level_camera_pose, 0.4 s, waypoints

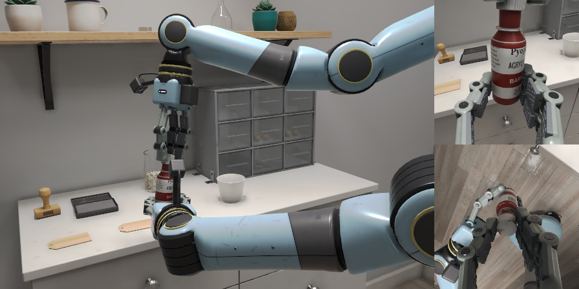R -100 193 725, -13 98 -15, 48 19 85, 23. L -113 285 718, -27 10 96, 95 16 26, 31. Camera 413, -1 23 97, 100 3 0
R475548431487598485548519585023 L472571429473510596595516526031

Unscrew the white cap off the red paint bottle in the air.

R479544438483598487555520581000 L472571430473511596595516525000
